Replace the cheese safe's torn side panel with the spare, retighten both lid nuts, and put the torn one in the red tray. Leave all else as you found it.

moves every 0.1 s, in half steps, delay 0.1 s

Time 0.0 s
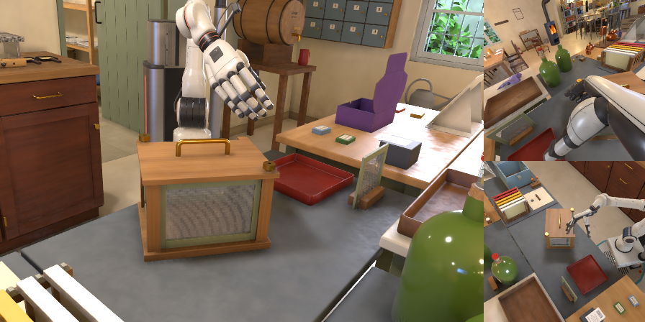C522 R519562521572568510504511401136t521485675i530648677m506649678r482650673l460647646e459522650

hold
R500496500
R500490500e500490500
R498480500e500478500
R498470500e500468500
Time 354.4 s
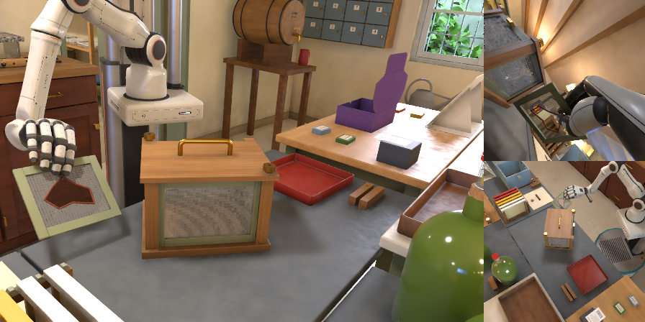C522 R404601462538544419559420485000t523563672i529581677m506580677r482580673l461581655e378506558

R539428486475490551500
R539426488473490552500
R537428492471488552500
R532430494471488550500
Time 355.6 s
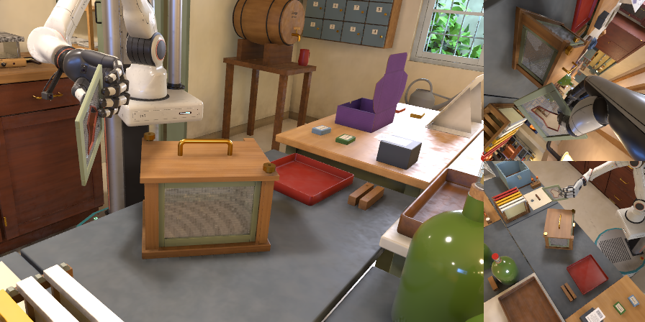C522 R430559460526513404591529529000t524562673i531581677m506579677r482580673l461580655e405470588

R574484537471476550500
R572490536471474548500
R570492538471472548500
R570498540471472548500
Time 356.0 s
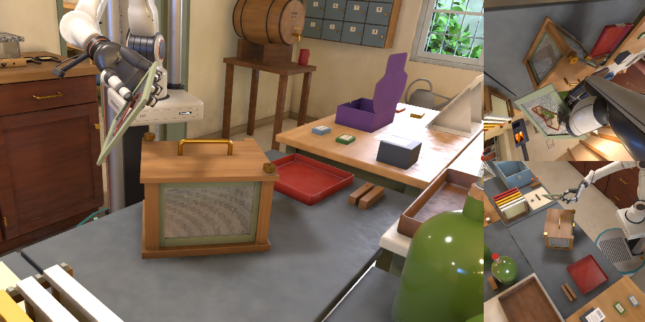C522 R446555468540503408567568531000t524562673i531581677m506579677r482580673l461580655e412465599

R568498538471472548500
R566500538471470546500
R566500538469470546500
R562500538469470544500
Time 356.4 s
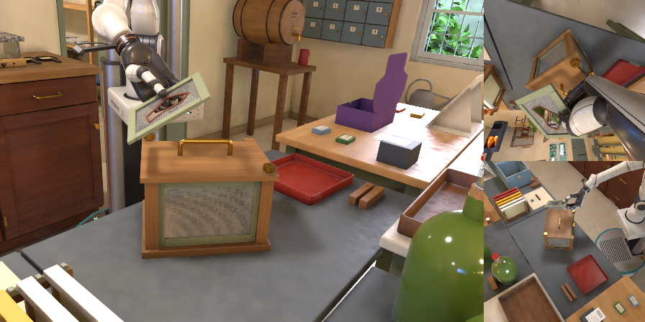C522 R462555477559500419530593522000t524562673i531581677m506579677r482580673l461580655e416463608

R562502540469468544500t501519492i498482493r500500501
R562502540467466546500
R560502538467466544500
R558502538467466544500r500498499
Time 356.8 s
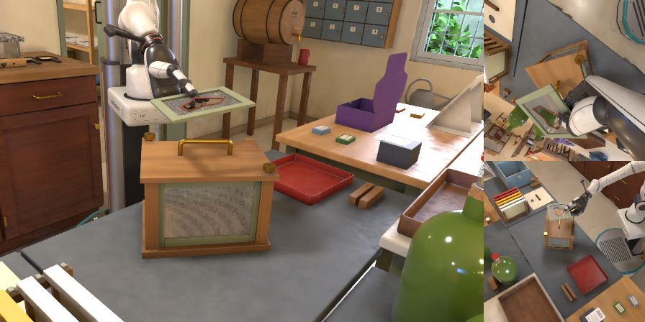C522 R477556486576505435493600500000t523562673i530581677m506579677r482580674l461580655e418462615

R558504538467468542500r501494497
R558502538465466542500
R558502538465466542500r501497499
R556504537465466542500
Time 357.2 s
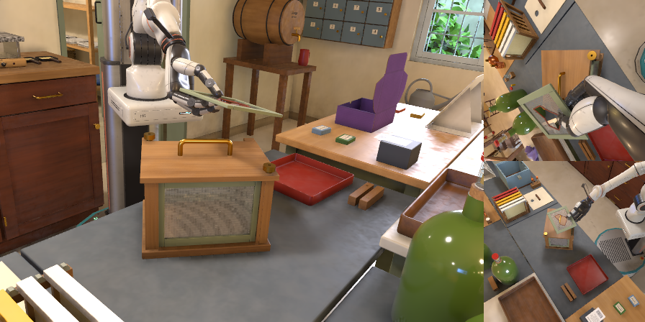C522 R490557495587517453465588469000t523562673i529581678m506578676r482577672l461580655e418461619

R556504537465466540500
R554504535468466538500
R554504533468466538500
R554504533466466538500
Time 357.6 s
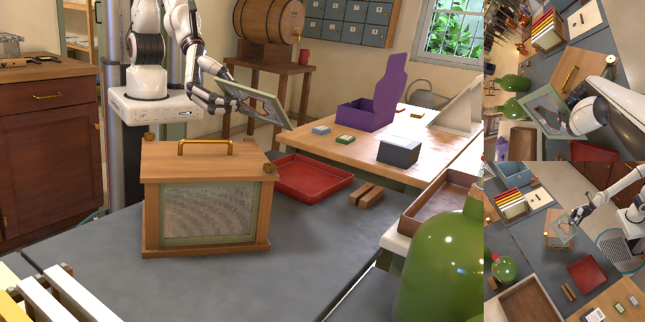C522 R503559504589535470454562437000t523562673i529581678m506578676r483577673l461580655e419461621

R558502536464466538500
R558502538464466536500i499481492r500499500
R560502538464466538500
R560504538464466538500
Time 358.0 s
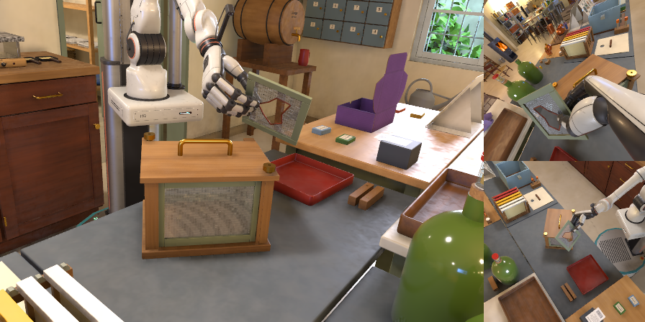C522 R515562512581555480460528413000t523562673i529581678m506578676r483578673l461580655e421461619

R562508540462464538500
R562510540460466538500
R562510540460466536500
R564514540462466536500
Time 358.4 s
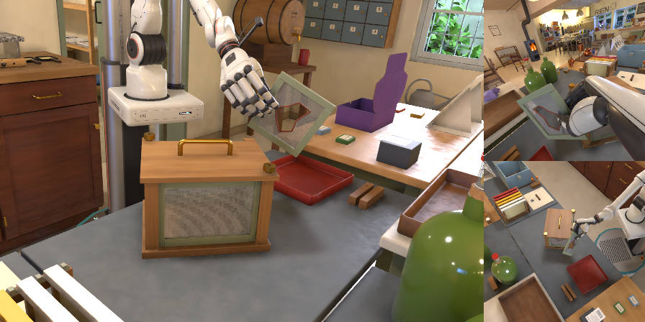C522 R528565520566572480481490402000t523562673i529581677m506578676r483578673l461580655e426462617

R564518542460466538500
R563522546460466538500
R563522548460468534500
R565526550458466533500
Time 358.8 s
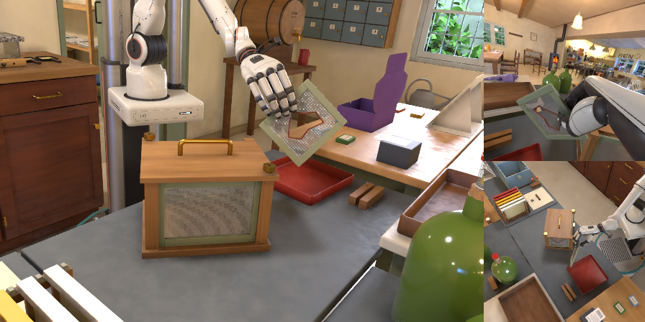C522 R541570529549582471513459410000t523562673i529581677m506578676r483578673l461580655e435464614

R563532552458466535500
R559536554458468533500r499500500
R555538555460470532500
R549546553464472532500
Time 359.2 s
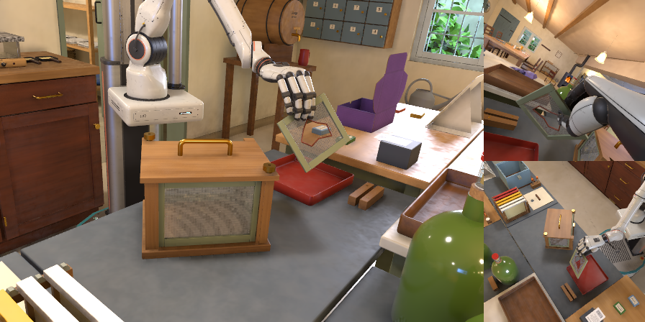C522 R554577539535581453547441434000t523562673i529581677m506578676r482578673l461580655e448468613

R543552551466474530500
R533556542474478524500
R526552532483484517500
R515542517492492507500
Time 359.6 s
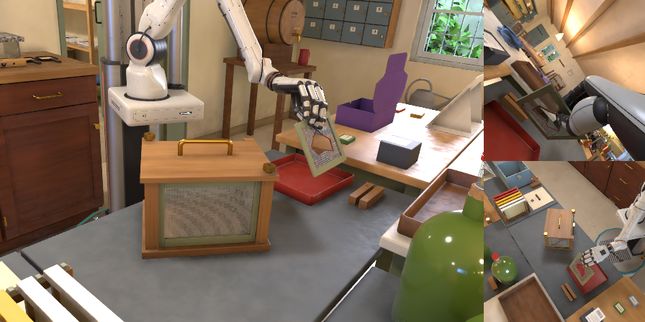C522 R564588550527574438571441461000t523562673i529581677m506579676r482579673l461580655e462475613

R507528508498496502500
R502512502
hold
R498498500
